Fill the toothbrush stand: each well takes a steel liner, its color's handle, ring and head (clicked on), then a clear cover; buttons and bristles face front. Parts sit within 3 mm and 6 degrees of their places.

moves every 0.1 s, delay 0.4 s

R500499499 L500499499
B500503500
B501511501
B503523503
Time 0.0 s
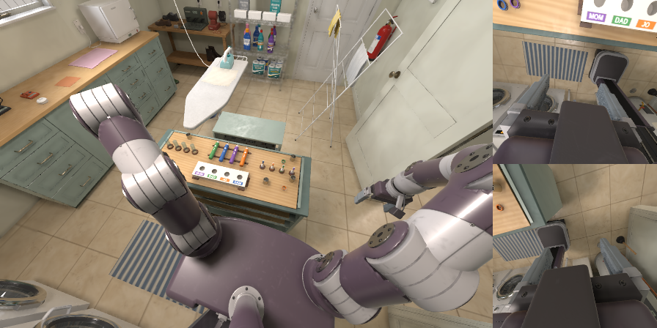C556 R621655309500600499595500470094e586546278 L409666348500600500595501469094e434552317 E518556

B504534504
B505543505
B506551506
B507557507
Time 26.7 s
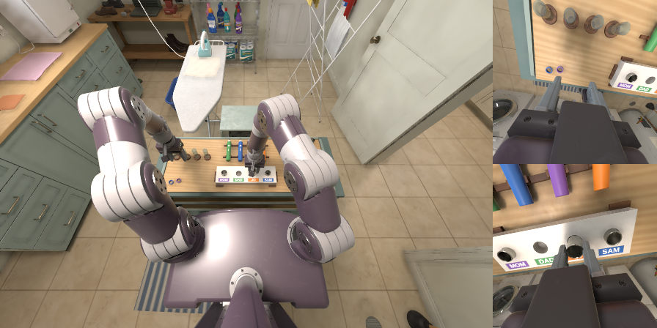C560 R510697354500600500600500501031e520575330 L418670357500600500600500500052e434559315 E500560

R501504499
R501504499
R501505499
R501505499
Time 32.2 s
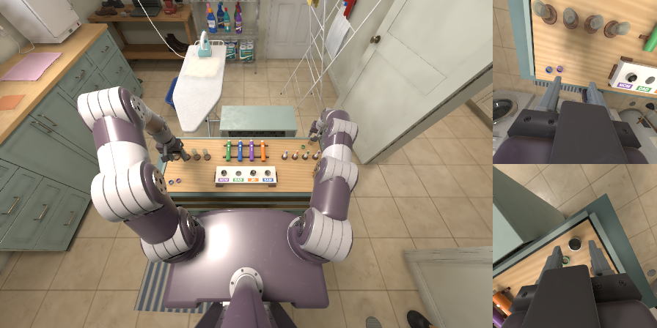C560 R603695412510596526593499464052e575604341 L418670357500600500600500500052e433559315 E500560

R499516499
R499510499501500500474
R500504499
R500501498
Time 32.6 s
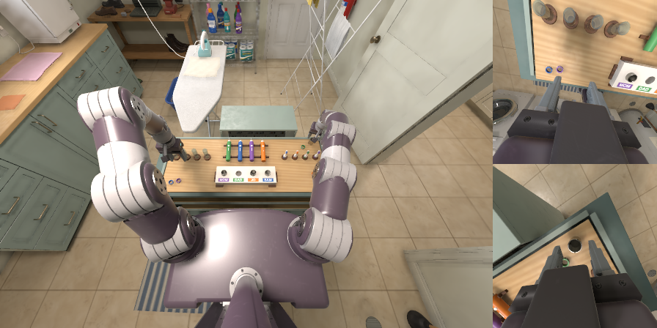C560 R603698412510596525593499464052e575609341 L418670357500600501600500500052e434559315 E500560

hold
hold
hold
hold
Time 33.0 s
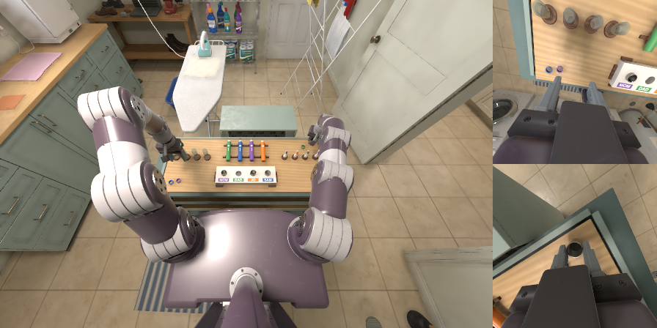C560 R603704412510596526593500464031e575614341 L418670357500600500600500500052e433559315 E500560

R499493498
R498483497
R490470494500499500500
R479463489499497501500
R468468483498495501500
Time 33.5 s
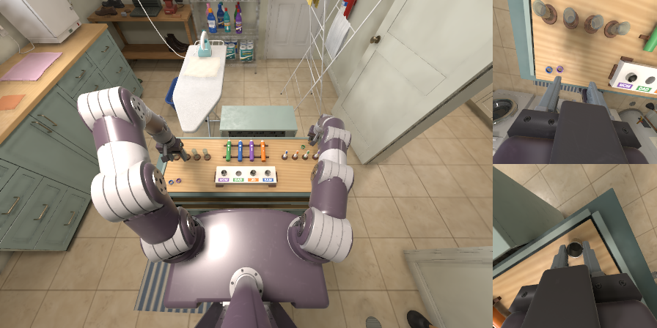C560 R603704412510596526593500464031e575614341 L418670357500600500600500500052e434559315 E500560

R459477478498493500500
R455483476498491500500
R454485476498490501500
R454486476498489501500
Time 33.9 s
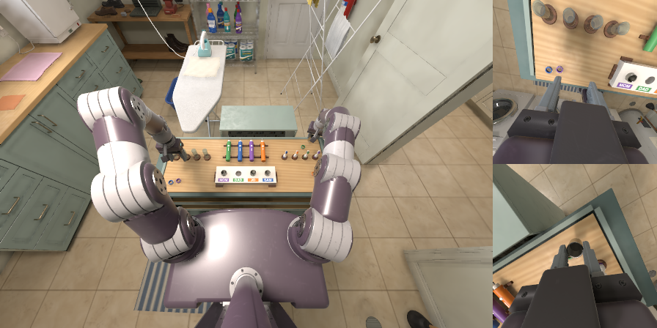C560 R598693409509596527594500466031e573598340 L417670357500600500600500500052e433559315 E500560

R454488475499488501500
R453491475499487501500
R452495475499487500500
R452498475499486500500
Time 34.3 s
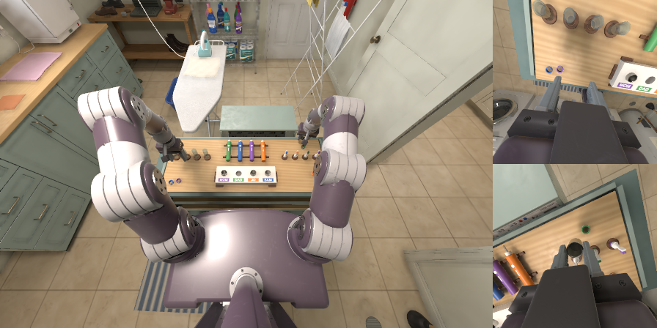C560 R580685400506596526598499479031e564580337 L418670357500600500600500500052e434559315 E500560

R452499475499486501500
R452499476499486501500
R452499475499485501500e475491495 Le500501500
R452499475500486501500e474493493
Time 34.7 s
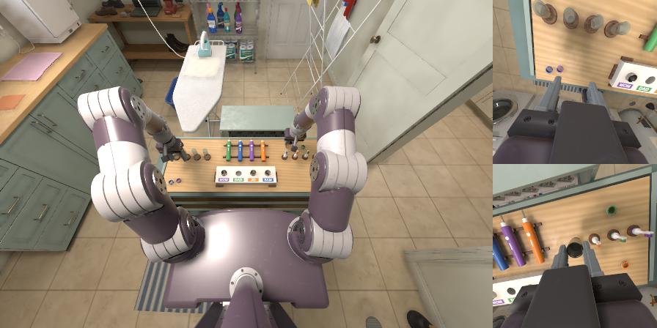C560 R557681388501597526600499500031e554570333 L418670357500600500600500500052e434559315 E500560

R452499475500486501500e473495491
R451499475500486501500
R452498476501487501500
R452498475501488501500
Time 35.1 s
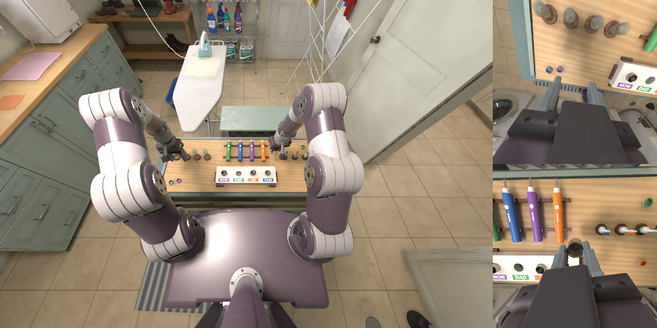C560 R536682377495597524598500521031e543566330 L418671357500600500600500500052e434560315 E500560

R452499475500489501500
R452501476500490501500
R454504477500491502500
R463514481500493501500
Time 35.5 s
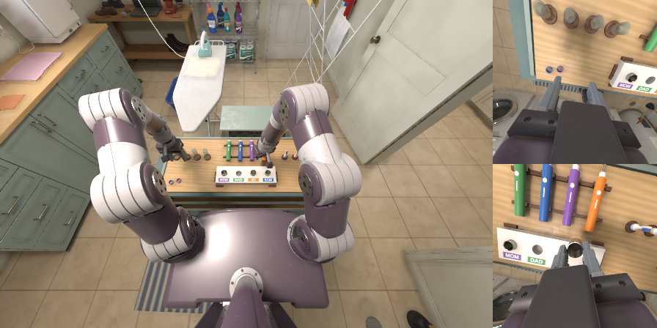C560 R515681367490596524592499540031e531563325 L418670357500600500600500500052e434560315 E500560

R473522486500496501500
R484521493
R494515497500499501500
R499508499
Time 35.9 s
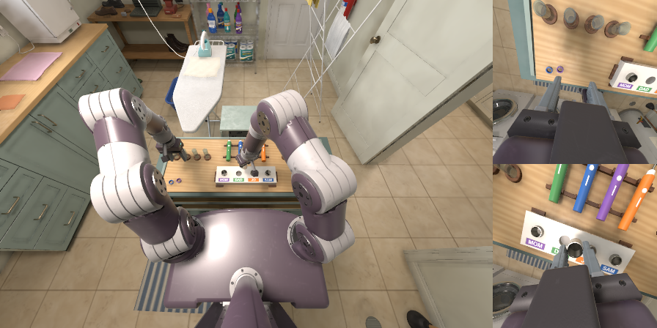C560 R498683358486596523586500551031e519564319 L418670357500600500600500500052e434560315 E500560

R500502499
hold
hold
hold
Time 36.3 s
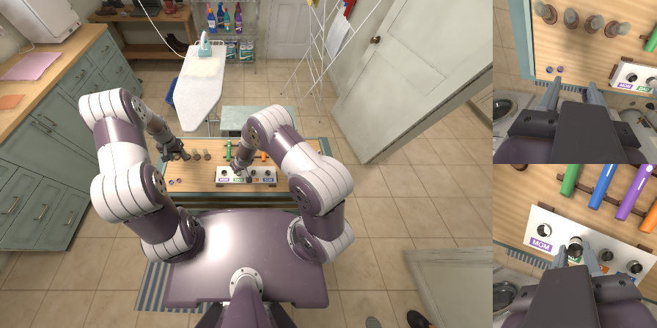C560 R490692354485596522584500555031e514572318 L418670357500600500600500500052e434560315 E500560

R501501500
R501503500
R501504499501500500500
R500504499
R500505499
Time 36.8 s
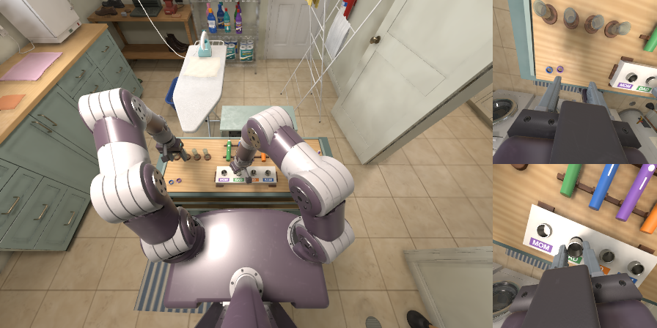C560 R490692354485596522584500555031e514573318 L418670357500600500600500500052e434560315 E500560

R501505499
R501504499
R501505499
R501505499
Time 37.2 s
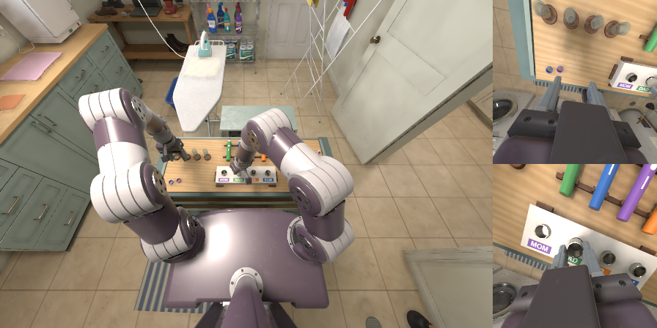C560 R490694354485596523584500555031e513575318 L418670357500600500600500500052e434560315 E500560

R501505499
R501504499
R501504499
R501504499
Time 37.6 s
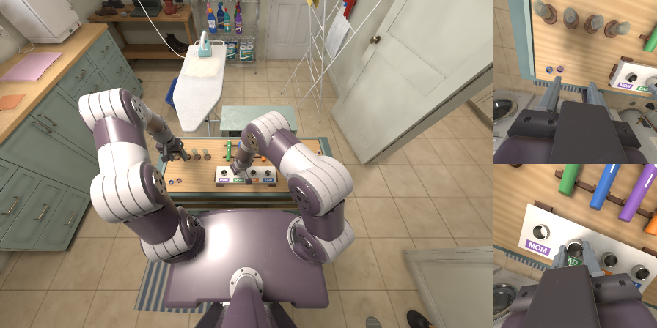C560 R490697355485596523584500555031e513578318 L418670357500600500600500500052e434560315 E500560

R501505499
R500504499
R501503499
R501501499
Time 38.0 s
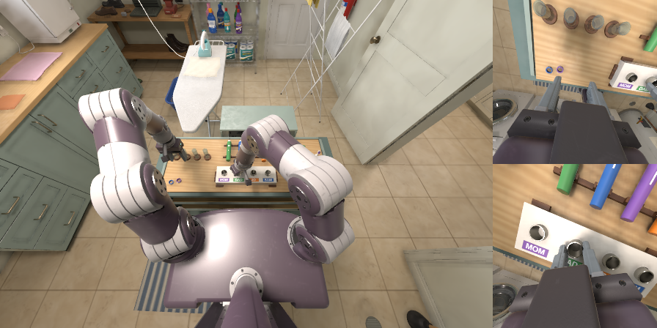C560 R490699355485596523584500555031e513580318 L418670357500600500600500500052e434560315 E500560

hold
hold
R501500499
R501500499500500500521
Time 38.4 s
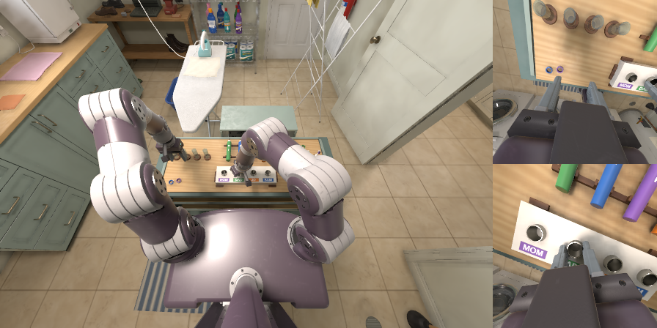C560 R490702354485596523584500555031e513583318 L418670357500600500600500500052e434560315 E500560

hold
hold
hold
R501498499
R501492499
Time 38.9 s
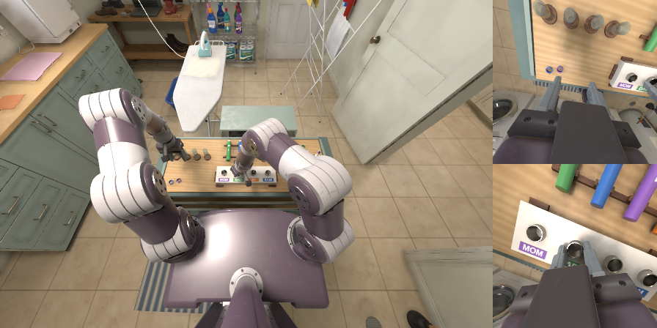C560 R490702355485596523584500555049e513583318 L418670357500600500600500500052e434560315 E500560

R502485501
R510479510498503500500
R519477520496506500497
R526486529494509500500
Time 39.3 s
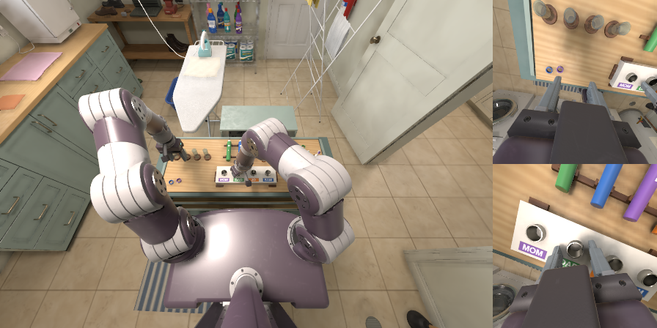C560 R490701354485596523584500555052e513583318 L418670357500600500600500500052e434560315 E500560

R531496534492512499500
R533500534491514498500
R533500532492514498500
R532499531492514497500
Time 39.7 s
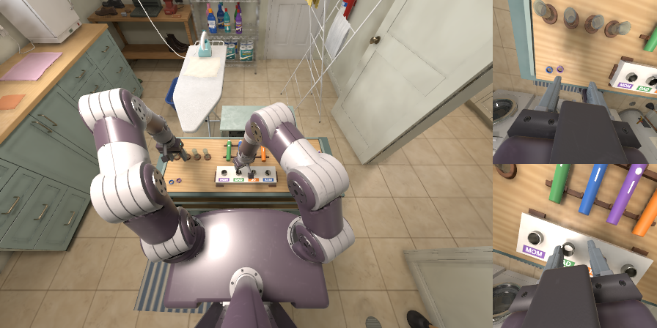C560 R495692361486597520587502550049e516574322 L418670357500600501600500500052e434560315 E500560

R530498530492515497497
R530499532493515497500
R531500534493514496500
R531501534494512496500
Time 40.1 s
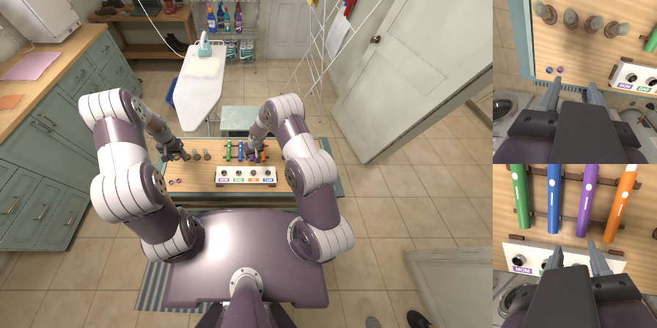C560 R507693374491599510594505533049e524576333 L418670357500600500600500500052e434560315 E500560

R527504531496509497500
R518509520498505498500
R508512508500502499500
R502508501
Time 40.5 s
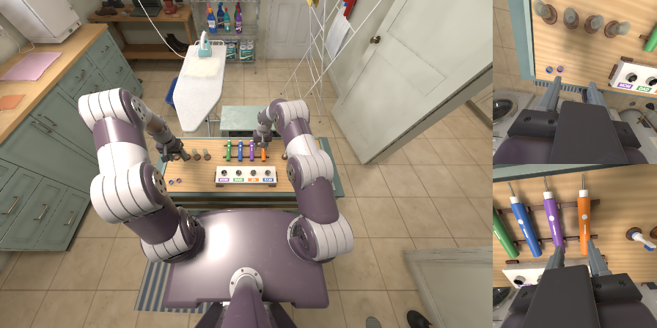C560 R521692389497600499599503510046e532586341 L418670357500600501600500500052e434560315 E500560

R500502499501500500500
R500499499
hold
B500501500
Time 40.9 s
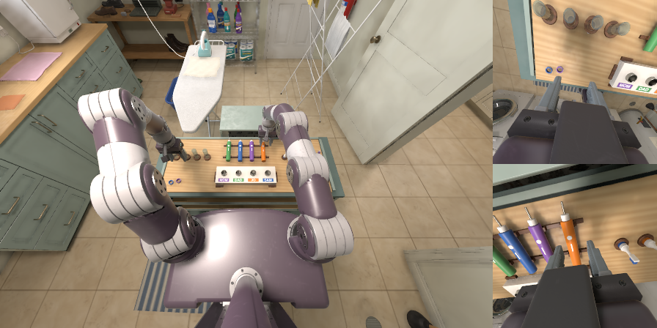C560 R529697398500600494600500501046e536600344 L418670357500600501600500500052e434560314 E500560

B500508500
B500522500
B499536501
B499546501
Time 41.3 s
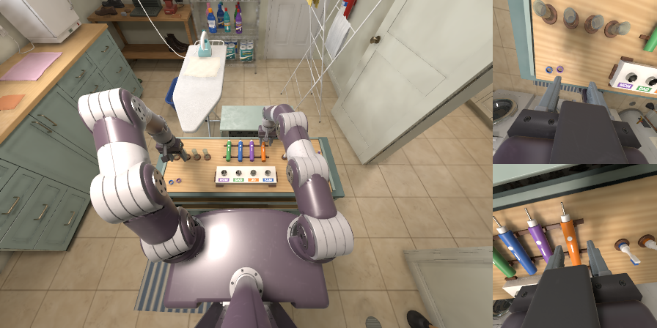C560 R529697399500600495600500501046e536600345 L418670357500600500600500500052e434560315 E500560

B499553501
B499554501
B499549501
B499540501
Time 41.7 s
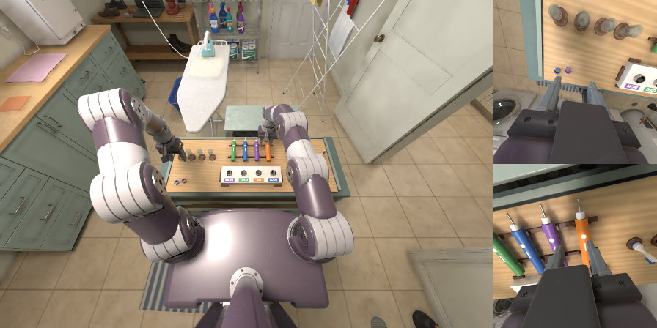C560 R527697398499600495600501501046e533600344 L416670357499600500600501500052e431560314 E500560

B500527500
B500512500
hold
hold
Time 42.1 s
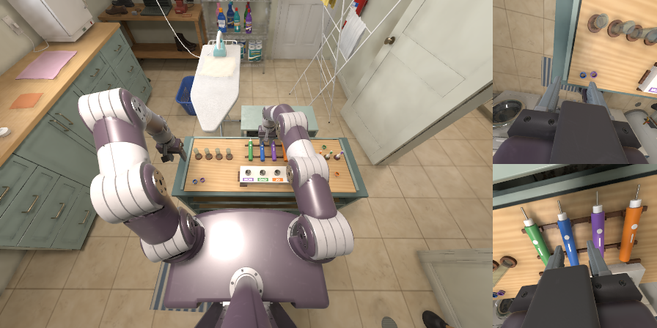C560 R529697399500600495600500501046e538600345 L418670357500600501600500500052e436560315 E500560

hold
hold
hold
hold
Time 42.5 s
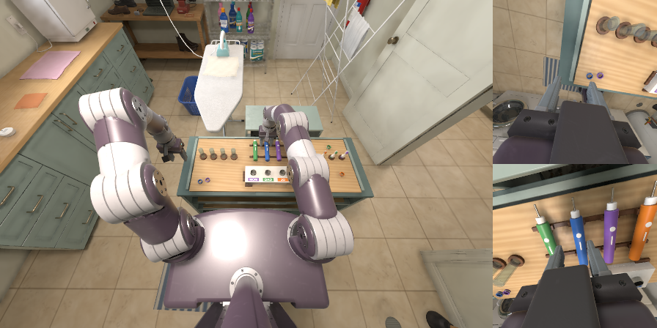C560 R530697399500600495600500501046e537600344 L419670357500600500600500500052e435560315 E500560

hold
hold
R505504499
R508510499
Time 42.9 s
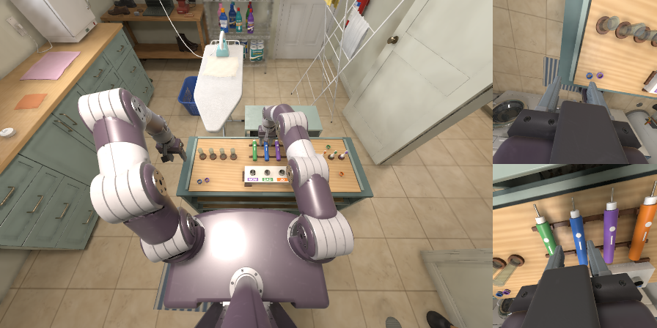C560 R529697399500600495600500501046e537600345 L418670357500600500600500500052e434560315 E500560

R507521499
R505528499
R503525498
R501516499
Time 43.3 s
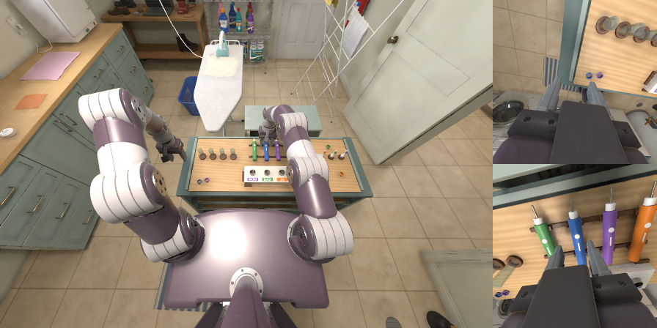C560 R530698399500600495600500501046e536601345 L418670357500600501600500500052e434560315 E500560

R500507499
R500502499
hold
hold
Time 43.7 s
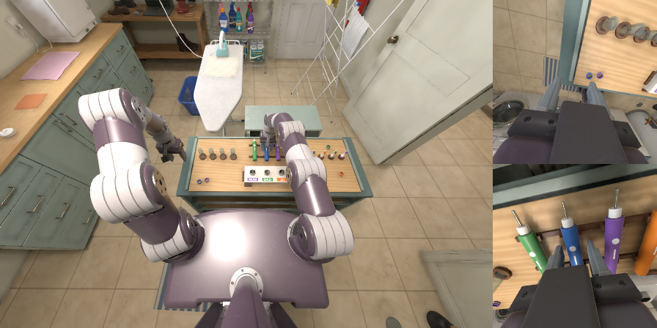C560 R531708398500600494600500501046e538611345 L418670357500600500600500500052e434560315 E500560

R501499499500500500475
hold
hold
hold
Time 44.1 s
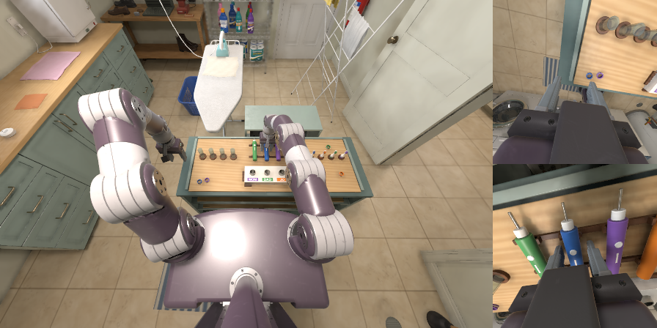C560 R531710399500600495600500501046e538613345 L418670357500600501600500500052e434560315 E500560

hold
R501499498500500500495
hold
hold
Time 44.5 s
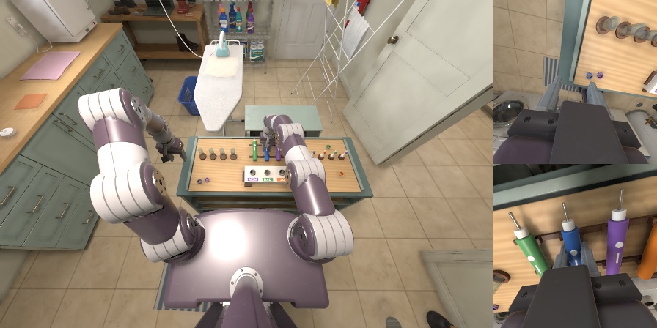C560 R531710399500600495600500501025e538614345 L418670357500600500600500500052e434560315 E500560

hold
R502490498
R502481497501500500500
R504472492507499500500
R506467485512497501500
R508466479515496501500
R509470476516496500500
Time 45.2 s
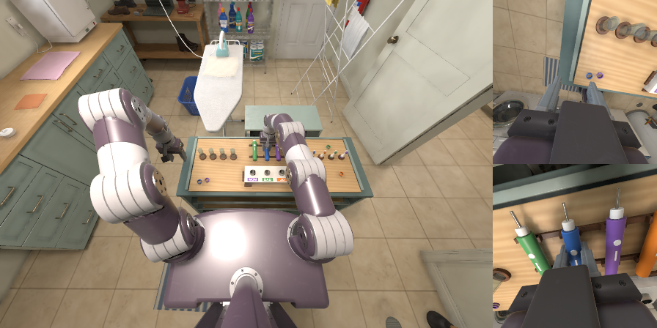C560 R532708398500600495600500501025e538612345 L418670357500600500600500500052e434560314 E500560

R510475477517497500500
R510478479518498501500
R510481481518500501500
R511483482518501501500
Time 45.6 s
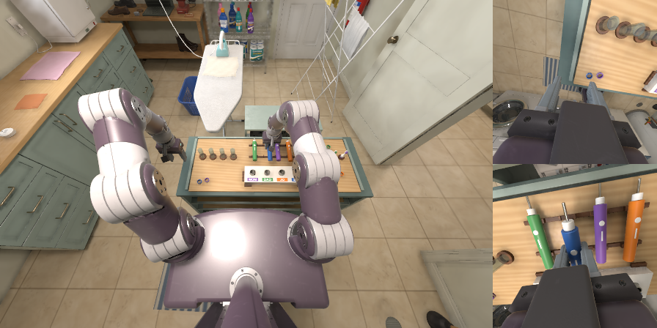C560 R534695392499599515600501506025e539586341 L418670357500600500600500500052e434560315 E500560

R511484482518502500500
R510485482518502501500
R511486483519502501500
R512486483519502501500
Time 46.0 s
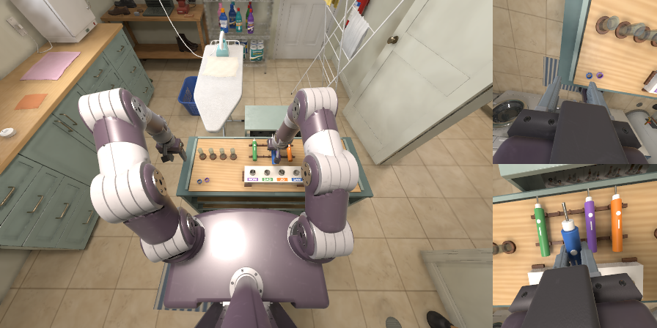C560 R538686383497591542600500508025e541570333 L418670357500600500600500500052e434560315 E500560

R514487484519502500500
R516489485519502500500
R519490485520501501500e519526508
R522492486520501501500e526533511
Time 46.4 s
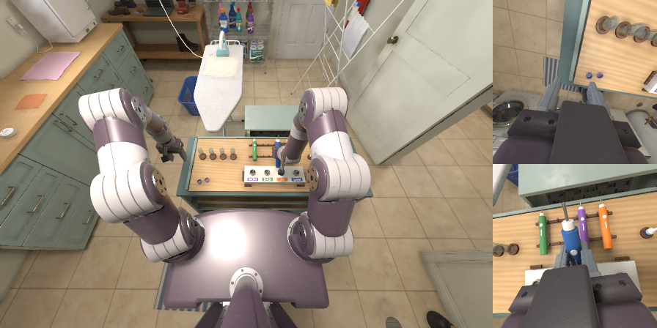C560 R542679375497575566600500505025e544567329 L418670357500600500600500500052e434560315 E500560

R524494487520501500500e532538507 Le500501501
R526496487520501500500
R527496486520501500500
R527496486519500500500
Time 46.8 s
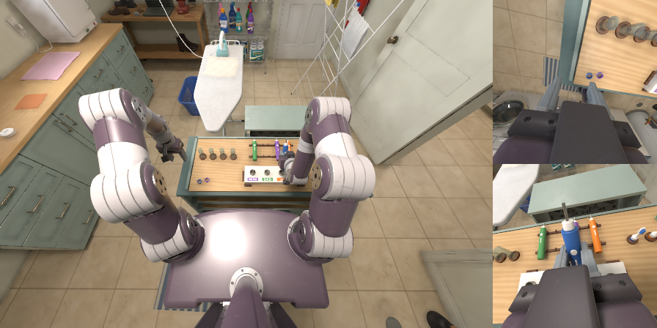C560 R548675369498557582600500503025e550574329 L418670357500600500600500500052e434560315 E500560

R527498486519500501500
R524502487518500501500
R516509490512500500500
R507514495505500500500e504520483 Le500500502
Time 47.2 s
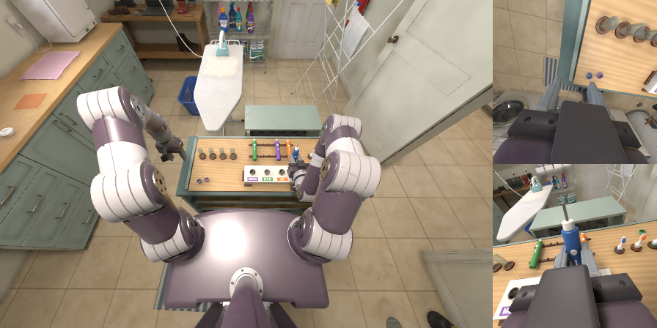C560 R559671364499530595600500501025e566590330 L418669357500600500600500500052e434559315 E500560

R501510498e495508488 Le500500503
R499503498
hold
hold
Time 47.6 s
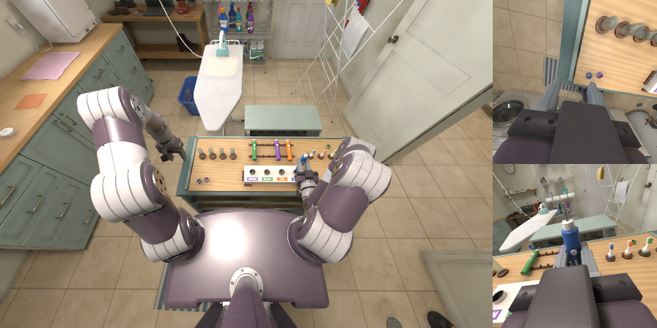C560 R568673359499506600600500501025e583606323 L417669357500600501600500500052e433559315 E500560

hold
hold
hold
R499501498
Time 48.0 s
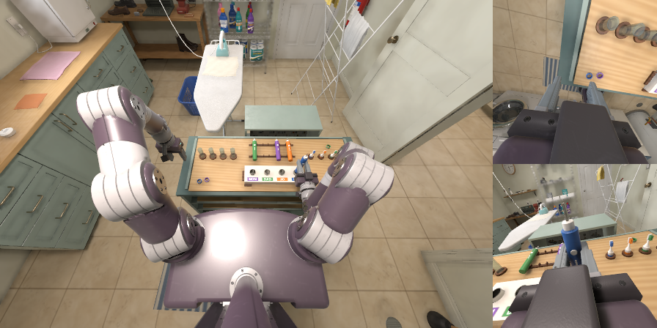C560 R569676359499506600600500501025e583609320 L418669357500600501600500500052e434559316 E500560

R499503497e496503496 Le500500501
R500504498e495503495
R500504498
R500504498
R500504499
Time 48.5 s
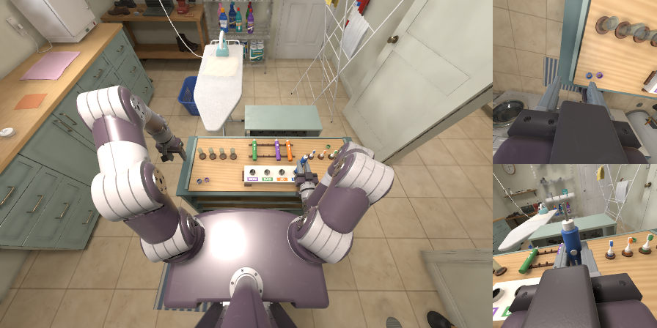C560 R569676359499506600600500501025e582609320 L418669357500600500600500500052e434559316 E500560

R500504499
R500504499
R500504499
R500504499
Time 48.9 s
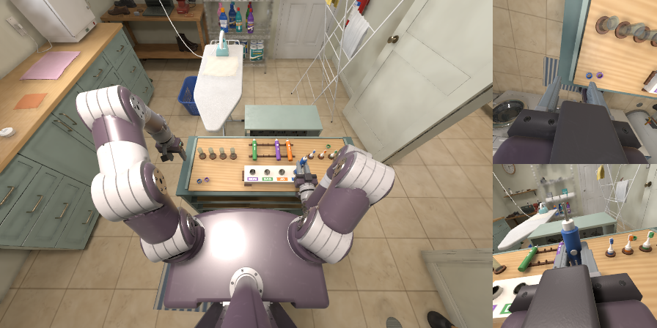C560 R569678358499505600600500501025e582610318 L418669357500600500600500500052e434559315 E500560

R500504499
R500504499
R500504499
R500504499
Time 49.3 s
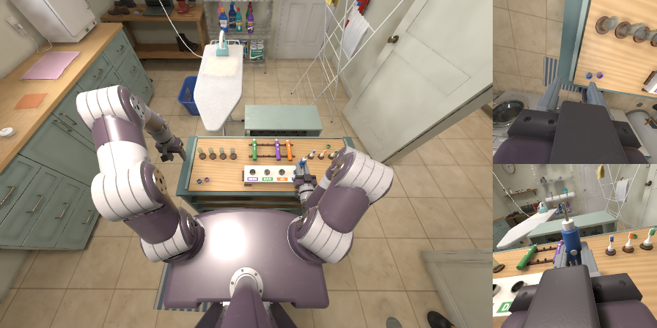C560 R569680358499505600600500501025e581613318 L418669357500600500600500500052e434559315 E500560

R500504499
R500504499
R500504499
R500504499
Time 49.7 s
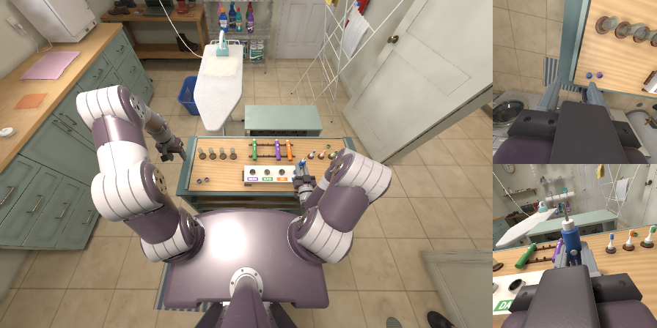C560 R569682358499505600600500501025e581615318 L418669357500600500600500500052e434559315 E500560

R499504499
R499503498
hold
hold
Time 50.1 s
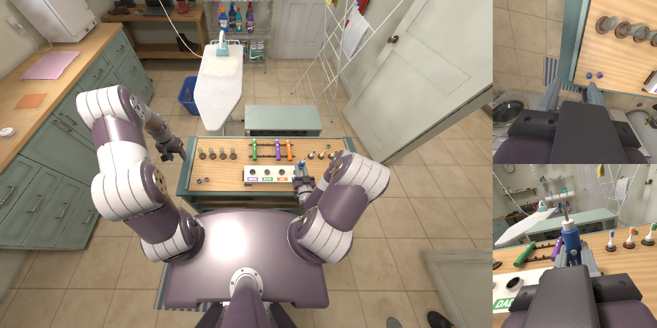C560 R569685358499505600600500501025e581617318 L418669357500600500600500500052e434559315 E500560

R500500499500501500521
hold
hold
hold
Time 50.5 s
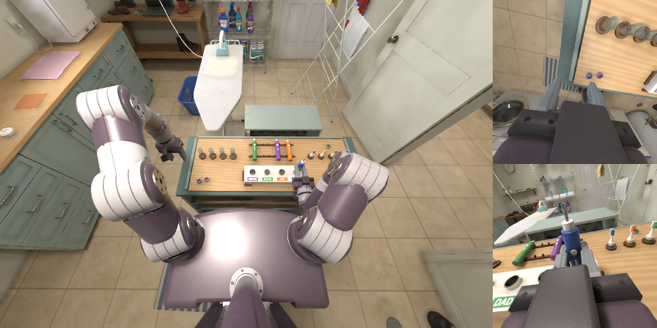C560 R569686358499505600600500501025e581619318 L418669357500600500600500500052e434559315 E500560

R500497499
R500491499
R500482499
R500468502499500500500
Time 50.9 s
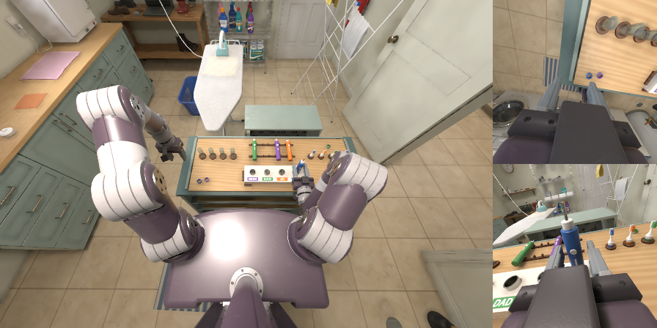C560 R569686358500505600600500500046e580619318 L418669357500600500600500500052e434559315 E500560

R500456505498500500500
R500450508497500500500
R500449511496500500500
R497452513492501500500
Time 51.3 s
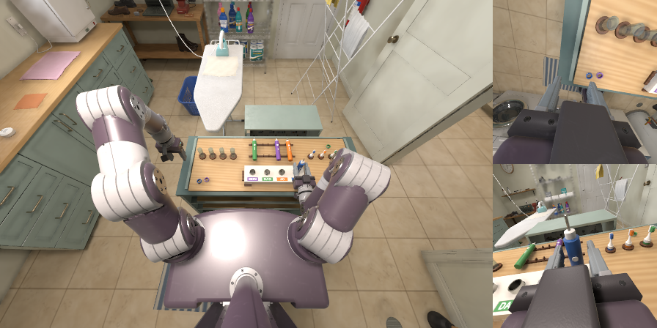C560 R568681358500506600600500500046e581615318 L418669357500600500600500500052e433559315 E500560

R493458514489502500500
R489474512486502501500
R486489509483502501500
R486498508482503501500
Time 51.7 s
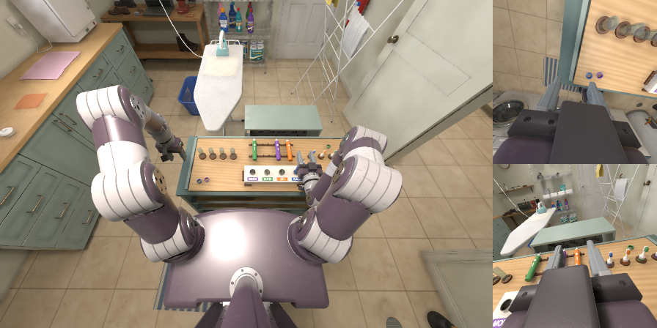C560 R568660362500513599600500500046e577590319 L418669357500600500600500500052e434559316 E500560

R486502507482503501500
R486505507482502501500
R487507508482501501500
R488509509482501501500
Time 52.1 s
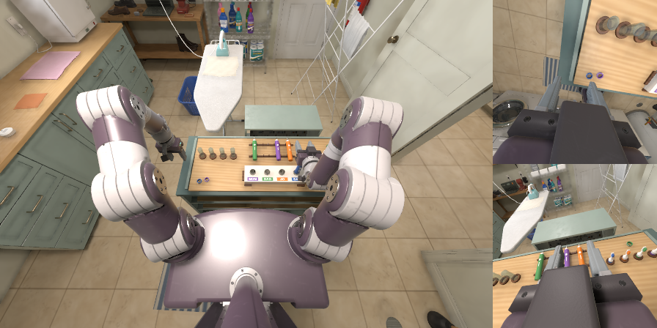C560 R564651367503533594600501497046e564564315 L418669357500600500600500500052e434559316 E500560

R490512511481500501500
R492515513481499501500
R493516514481499501500
R494517514481498501500
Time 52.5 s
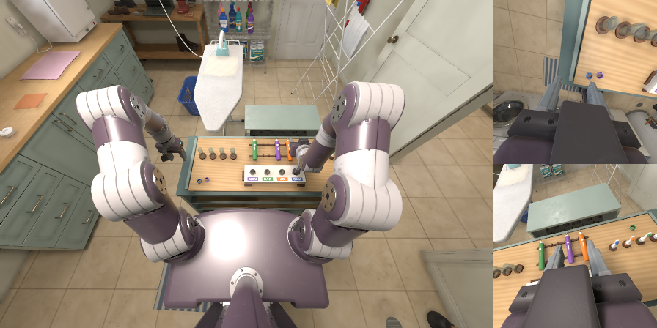C560 R558654371506560580600500493046e553553311 L418669357500600501600500500052e434559316 E500560

R495518515482498502500
R495519515482498502500
R495519515482498501500
R494522516482499501500
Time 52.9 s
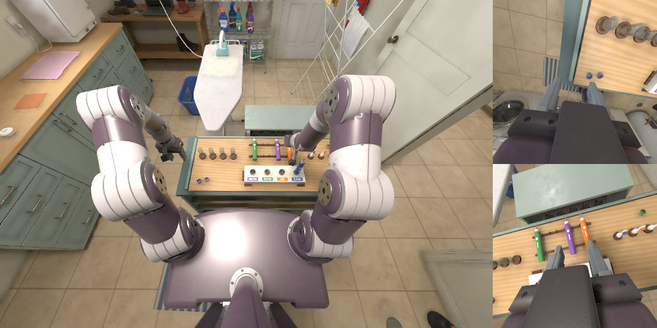C560 R554660377505578563600499494046e550551314 L418669357500600501600500500052e434559316 E500560

R494525517482499501500
R495530518482498501500
R495533520482498501500
R495535520483499500500
